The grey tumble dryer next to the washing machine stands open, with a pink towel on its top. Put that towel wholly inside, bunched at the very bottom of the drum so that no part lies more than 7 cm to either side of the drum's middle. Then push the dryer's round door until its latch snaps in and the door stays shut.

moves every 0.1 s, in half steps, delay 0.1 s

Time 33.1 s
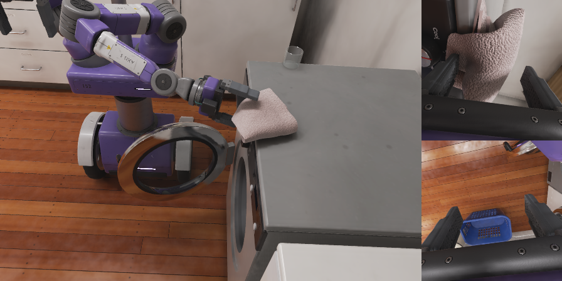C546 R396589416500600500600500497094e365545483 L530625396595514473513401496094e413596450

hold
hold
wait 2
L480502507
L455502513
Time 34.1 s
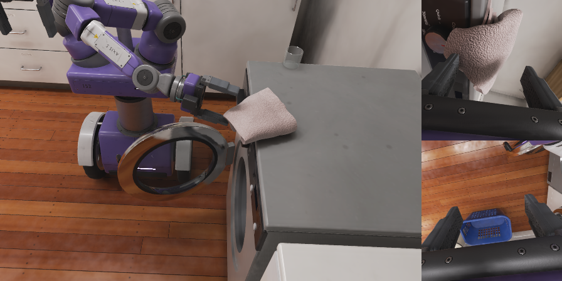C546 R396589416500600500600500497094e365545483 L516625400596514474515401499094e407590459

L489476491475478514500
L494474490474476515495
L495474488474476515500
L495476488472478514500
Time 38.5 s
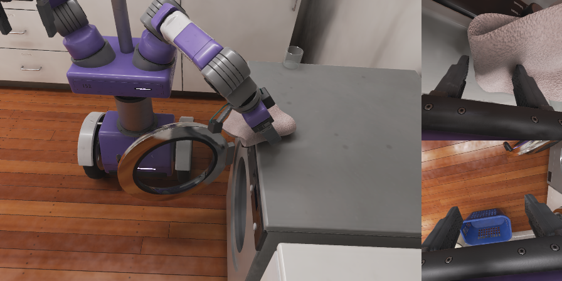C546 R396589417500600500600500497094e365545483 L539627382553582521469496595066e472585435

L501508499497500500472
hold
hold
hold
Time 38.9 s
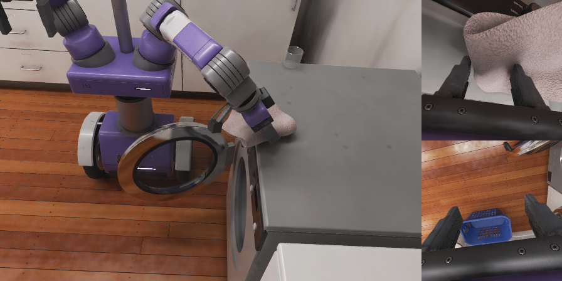C546 R396589417500600500600500497094e365545483 L538627382554582521469496595060e472585436

L503508495
hold
L502510496500502500490
L502510496500502500490
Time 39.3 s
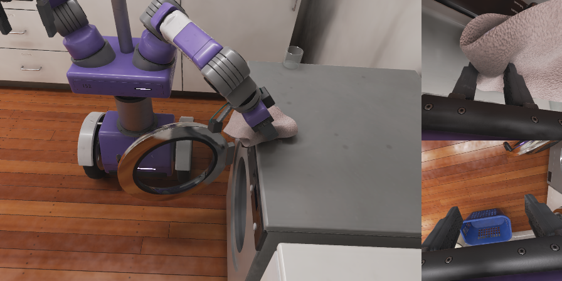C546 R396589417500600500600500497094e365545483 L539626382554582521469496595033e472585436

L500510497499500501490
L500510497499500501490
L500510497499500501490
hold
L501510499500500500490
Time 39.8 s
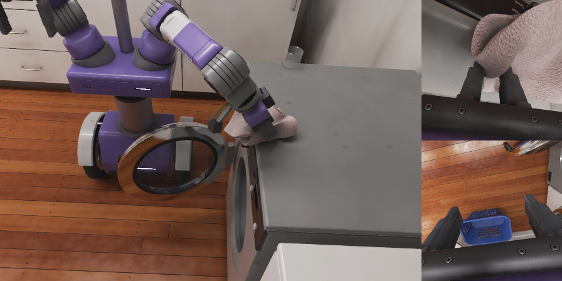C546 R396589417500600500600500497094e365545483 L539626382554582520469496595027e472585436

L501508499500500500490
L499508499500500503491
L500508500500500503491
L500508500499500501491
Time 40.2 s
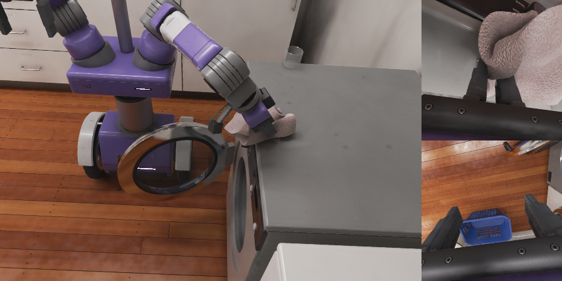C546 R396589417500600500600500497094e365545483 L539626382554581520469497595018e472585435

L499508499500500500492
L499508499501500501494
L500508500500500503494
L499508501500500503494
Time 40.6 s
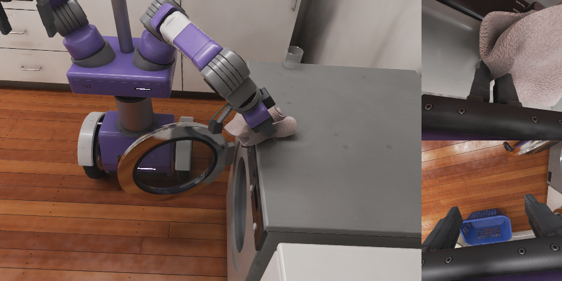C546 R396589417500600500600500497094e365545483 L539627382554581521469497595012e472585435

hold
L499508499
L499508499500500500495
L499508499500500500495
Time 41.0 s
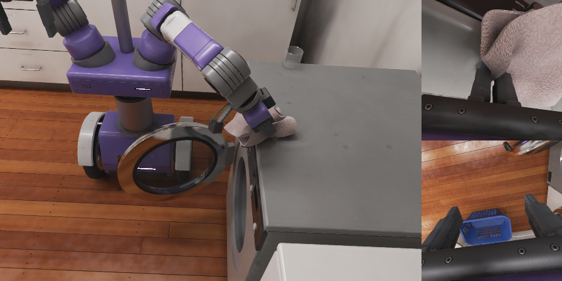C546 R396589417500600500600500497094e365545483 L539627382554582520469497595011e472585435

L497508500501500501495
L500508500500500503500
hold
hold
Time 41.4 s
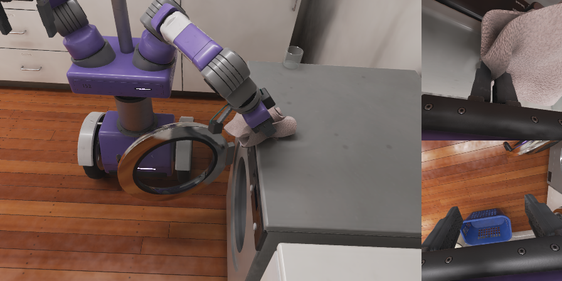C546 R396589417500600500600500497094e365545483 L539627382554582520469497595010e472585435

hold
L507490505497504500500
L518472511494508500500
L527454519490510498500
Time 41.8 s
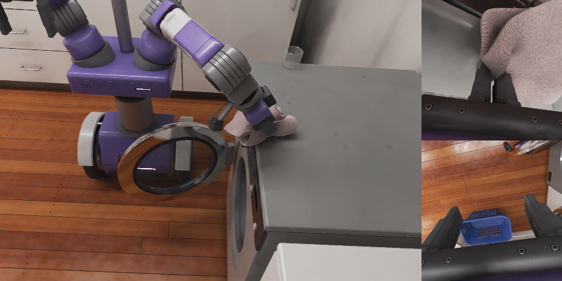C546 R396589416500600500600500497094e365545483 L540625382554582518471498596010e472584436

L528442520489512496500
L523432523492514497500
L518428524493516498500
L511424528494516500500
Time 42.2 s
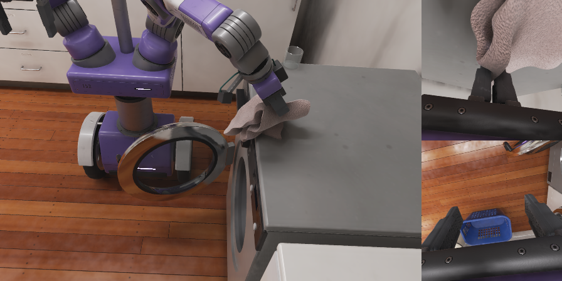C546 R396589416500600500600500497094e365545483 L545612387557582508480505598010e470572443

L504420531497516500500
L497416532499516499500
L494416532499516499500
L492422531500516500500
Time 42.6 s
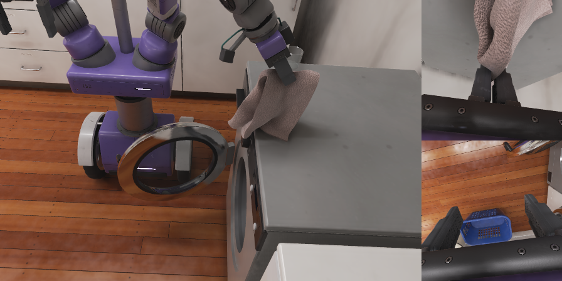C546 R396589416500600500600500497094e365545483 L546595394558582499492507599010e469561453

L494430527501514499500
L496446520500510500500
L496462514500508500500
L498480507
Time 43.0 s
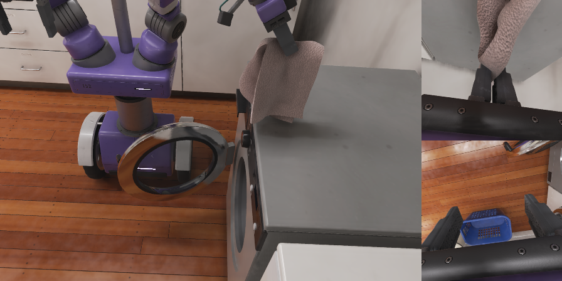C546 R396589416500600500600500497094e365545483 L544581399557582494501507600010e470554462

L500494503
hold
hold
L500500500500502500500
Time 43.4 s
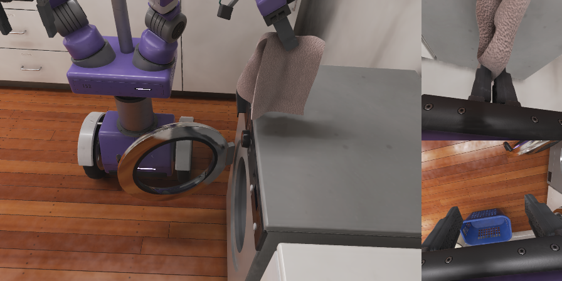C546 R396589416500600500600500497094e365545483 L544580400557582493502507600010e470554463

hold
hold
hold
hold
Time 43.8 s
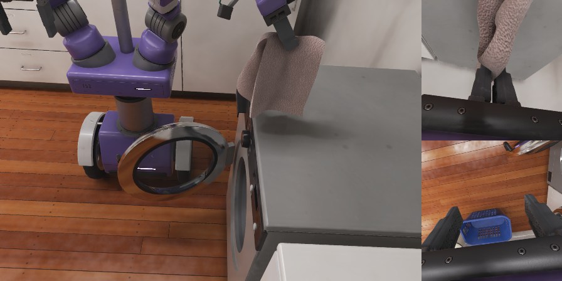C546 R396589416500600500600500497094e365545483 L544580400557582493502507600010e470553463

hold
hold
hold
hold
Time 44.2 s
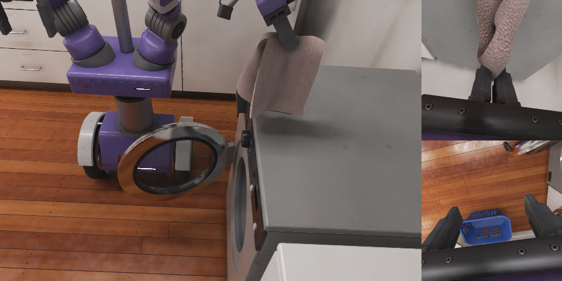C546 R396589416500600500600500497094e365545483 L544580400557582493502507600010e470553463

hold
hold
hold
hold
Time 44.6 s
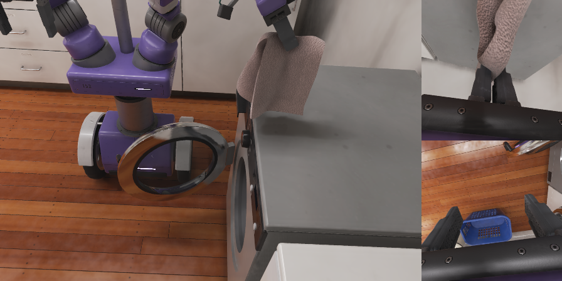C546 R396589416500600500600500497094e365545483 L544580400557582493502507600010e470553463

hold
hold
hold
hold
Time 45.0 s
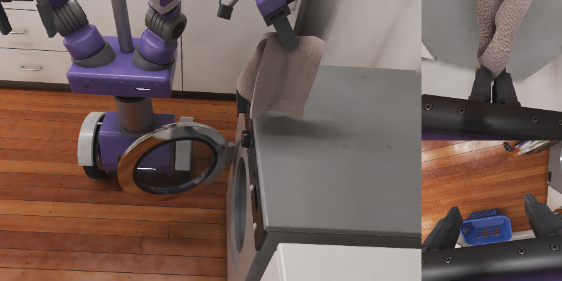C546 R396589416500600500600500497094e365545483 L544580400557582493502507600010e470553463

hold
hold
hold
hold
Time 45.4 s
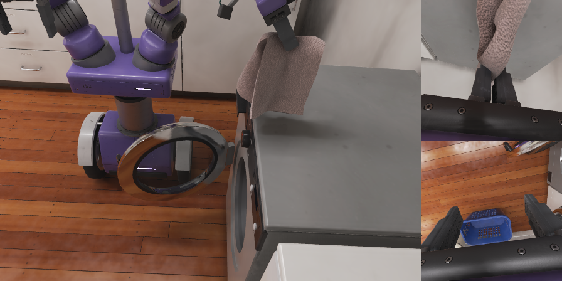C546 R396589416500600500600500497094e365545483 L544580400557582493502507600010e470553463

hold
hold
hold
hold
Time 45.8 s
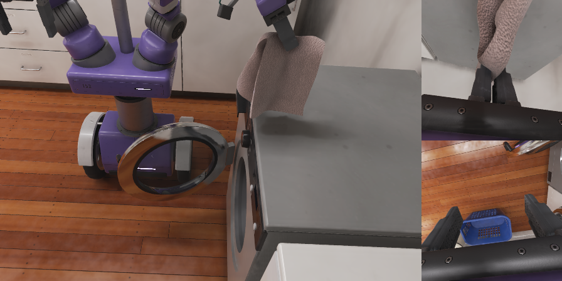C546 R396589416500600500600500497094e365545483 L544580400557582493502507600010e470553463

hold
hold
hold
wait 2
L497508518e485488513
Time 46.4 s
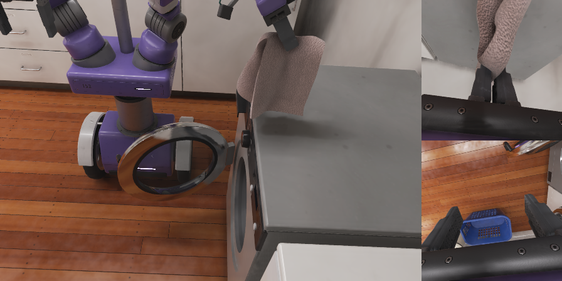C546 R396589416500600500600500497094e365545483 L544580400557582493502507600010e470553463

L495518539503500500500e475476532
L492528555506502500500
L494536551
L492544515500500500500
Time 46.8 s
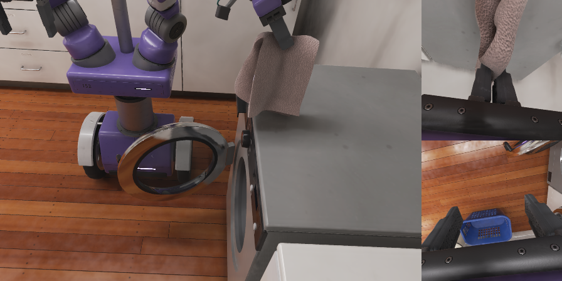C546 R396589416500600500600500497094e365545483 L543583407557582494502505600010e466549469

L492546475497500500500
L493548453494500500500
L496544445493500501500
L497540442490502501500
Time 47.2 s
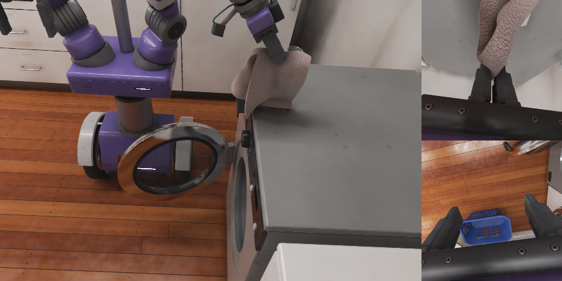C546 R396589416500600500600500497094e365545483 L542593404557582493502507600010e464550469

L497538439490502501500
L497536439492502499500
L497534442492500499500
L499530450492500499500
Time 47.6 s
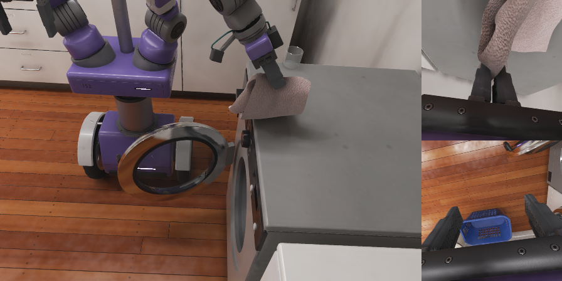C546 R396589416500600500600500497094e365545483 L541601393557581489502512599010e464556459

L499522463493502501500
L498512480
L499502493
hold
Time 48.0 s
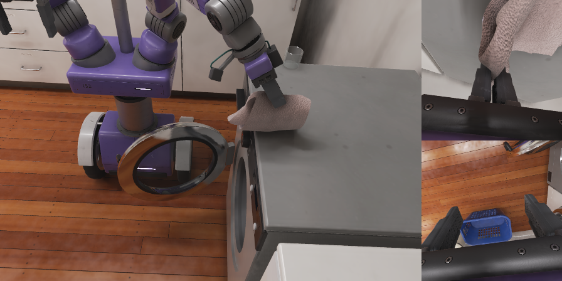C546 R396589416500600500600500497094e365545483 L541607384557581485502517599010e466560454

hold
L505482517500502494500
L509462535505502490500
L512444550507504486500
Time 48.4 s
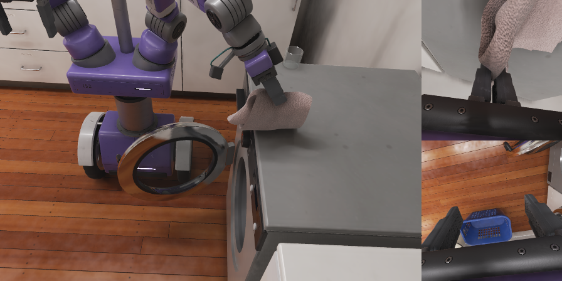C546 R396589416500600500600500497094e365545483 L542604386559580485504516599010e465559455

L515436559510504484500
L514438567510506484500
L511444573511504485500
L508450576509504486500
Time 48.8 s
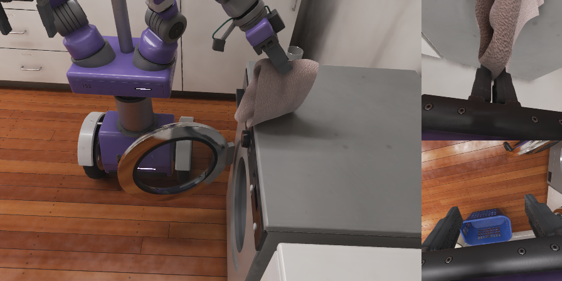C546 R396589416500600500600500497094e365545483 L545591399567574488508509599010e461552465

L506460567506504489500
L500496527
L493530480499500499500
L490546450496500498500
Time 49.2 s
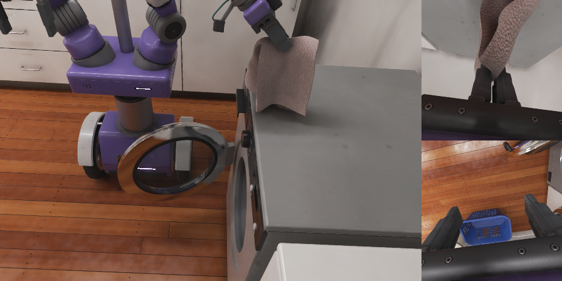C546 R396588417500600500600500497094e365545483 L545587409570570489511506599010e458547475

L491548444494502500500
L491546444492502499500
L491544441490502501500
L490542440491502502500
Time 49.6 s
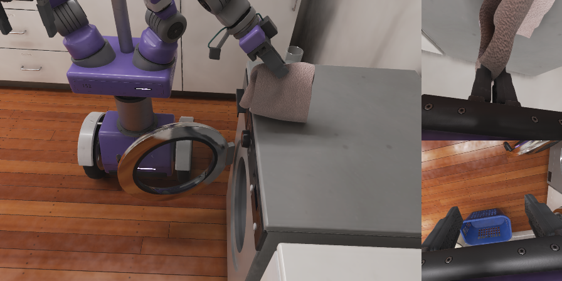C546 R396589417500600500600500497094e365545483 L543597397571569485510510599010e456552466

L491540441491502502500
L493536450492502499500
L495528461492500499500
L497514479
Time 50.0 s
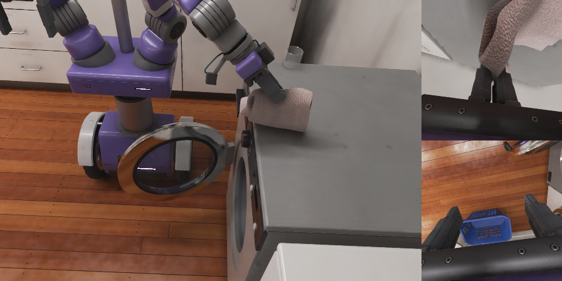C546 R396589416500600500600500497094e365545483 L542606385570568481511516598010e457558457

hold
hold
hold
hold
L500504516493500501500
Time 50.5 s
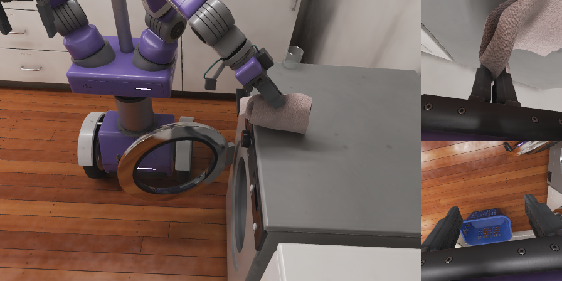C546 R396589416500600500600500497094e365545483 L541607383570568480511517598010e457559455

L502508533486498502500
L504510544483498502500
L504514547481496503500
L504520547480496502500
